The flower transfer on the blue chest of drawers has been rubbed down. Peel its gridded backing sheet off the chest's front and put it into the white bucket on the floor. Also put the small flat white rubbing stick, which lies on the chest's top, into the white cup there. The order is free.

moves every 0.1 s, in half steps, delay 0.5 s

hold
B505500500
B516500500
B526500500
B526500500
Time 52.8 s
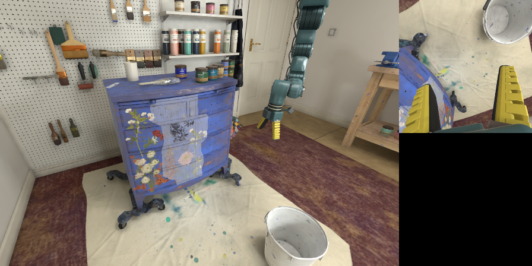C528 R586609452493600498533501406092e635554512

B514500500
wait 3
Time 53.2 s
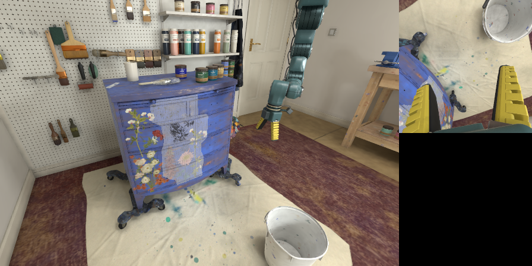C528 R583609450493600499533501406092e633554511

hold
hold
R492494516501528507460
R482488531501556516460
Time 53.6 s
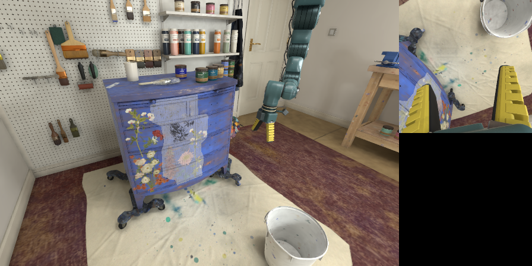C528 R578609447493600499533501406092e626554507

R479486539501568521460
R478484536501568521460
R478484536501566521469
R480484537501566521500
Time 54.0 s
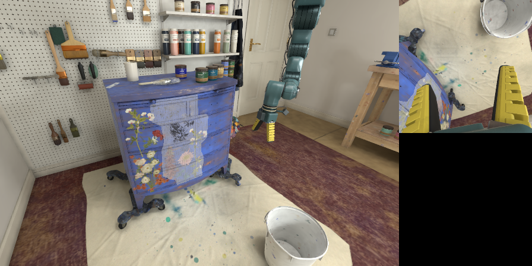C528 R578609448493600499531501405092e627554508

R480486539498566521500
R479484539497566523500
R479484539497566525500
R478484536495564529500
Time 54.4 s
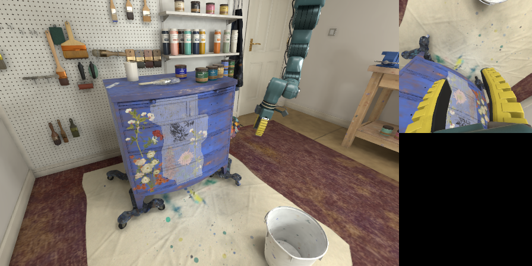C528 R573606456480598506481502402046e629555511

R479486539494564530500
R479486539492562530500
R479484539491562531500
R479484539492560534500
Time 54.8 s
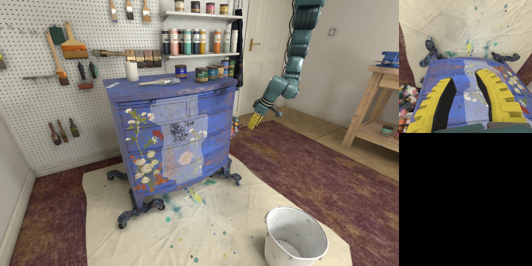C528 R568602465469593519432492427036e630555514

R479484539490558538500
R478482540488558539500
R480484541487556540500
R478484540486554542500
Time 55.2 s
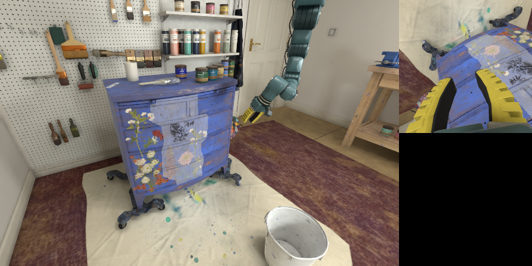C528 R564599472461587529412474461036e630555515

R478484540485552544500
R478482540485552544500
R478482540484550546500
R478482540482548549500
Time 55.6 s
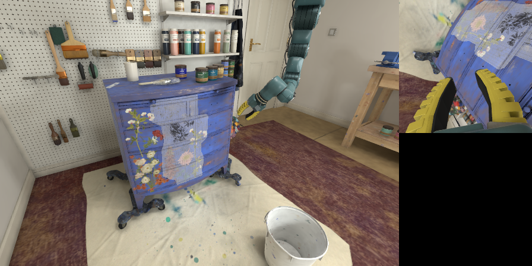C528 R559595482453577542417444509036e631556516

R478482540481544551500
R478482540481542553500
R477482542482540554500
R477482542481538556500
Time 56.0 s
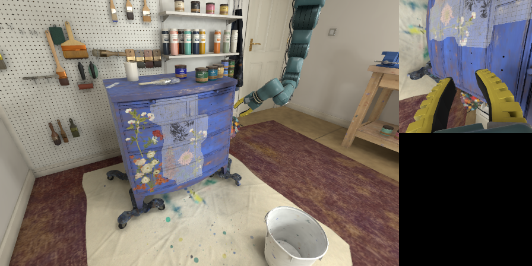C528 R554591491448566554450425544036e631556517

R477480542481536557500
R479480543478534558500
R477482542478530558500
R476482544479526561500
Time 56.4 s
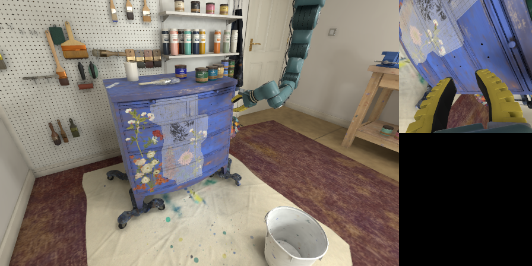C528 R549587499444555562492422562036e631557517

R476480544478524563500
R478480545478522563500
R477480542478522563500
R479482539480520559500
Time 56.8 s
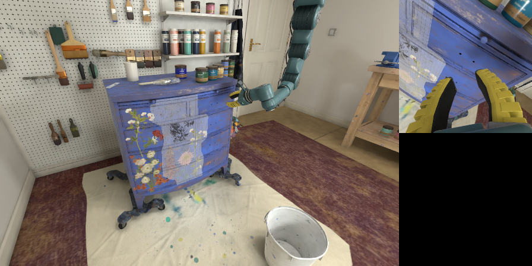C528 R544583510441539571545443569036e632557518

R488488525488512539500
hold
hold
hold
